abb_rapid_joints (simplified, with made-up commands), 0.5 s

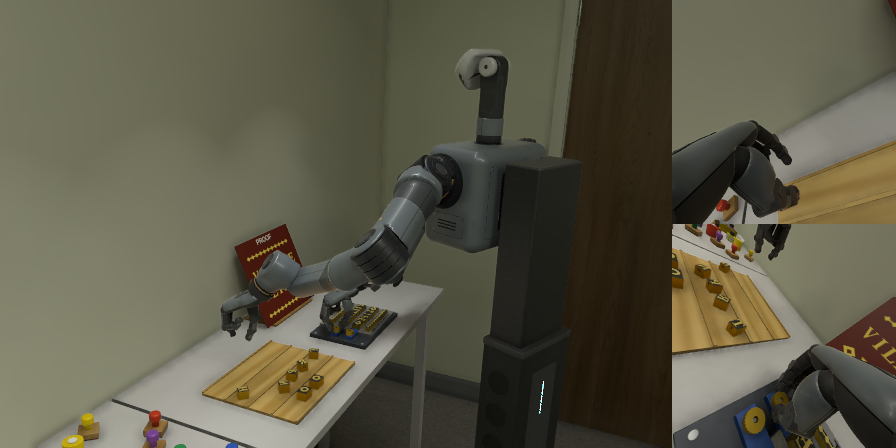R joints 70 14 -116 87 11 -33 89, 405 178 839, 0 1 -100, 57 82 1, 13, tips 16 30 123, 25 61 124, 6 59 124, -13 41 57. L joints -44 63 4 118 14 -45 73, 366 531 934, 3 1 -100, -79 -61 -3, 16, tips 16 -24 123, 25 -68 125, 6 -44 75, -13 -40 66. Torso joints 790. Base. Camera -854 1256 1613, 73 -62 -27, -64 -77 2
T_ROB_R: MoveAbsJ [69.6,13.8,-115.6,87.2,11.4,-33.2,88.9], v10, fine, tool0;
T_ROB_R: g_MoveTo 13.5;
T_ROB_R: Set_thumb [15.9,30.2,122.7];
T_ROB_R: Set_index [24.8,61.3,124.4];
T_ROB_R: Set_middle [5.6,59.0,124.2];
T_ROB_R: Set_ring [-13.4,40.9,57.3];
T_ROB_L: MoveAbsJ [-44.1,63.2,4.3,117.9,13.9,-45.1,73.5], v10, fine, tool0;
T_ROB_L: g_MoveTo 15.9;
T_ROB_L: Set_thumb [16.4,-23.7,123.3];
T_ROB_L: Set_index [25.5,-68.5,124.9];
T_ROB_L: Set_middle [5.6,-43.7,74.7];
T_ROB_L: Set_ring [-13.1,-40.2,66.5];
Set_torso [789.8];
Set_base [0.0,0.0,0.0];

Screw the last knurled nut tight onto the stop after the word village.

T_ROB_R: MoveAbsJ [66.5,12.5,-113.0,88.6,12.0,-45.3,96.0], v30, fine, tool0;
T_ROB_R: g_MoveTo 0.1;
T_ROB_R: Set_thumb [20.5,58.7,111.3];
T_ROB_R: Set_index [23.8,44.7,118.2];
T_ROB_R: Set_middle [5.6,43.9,116.2];
T_ROB_R: Set_ring [-13.3,41.4,56.8];
T_ROB_L: MoveAbsJ [-44.2,63.2,4.5,118.1,13.9,-45.2,73.5], v10, fine, tool0;
T_ROB_L: g_MoveTo 16.0;
T_ROB_L: Set_thumb [16.4,-23.8,123.3];
T_ROB_L: Set_index [25.3,-68.6,124.9];
T_ROB_L: Set_middle [5.6,-43.6,74.3];
T_ROB_L: Set_ring [-13.2,-40.5,66.3];
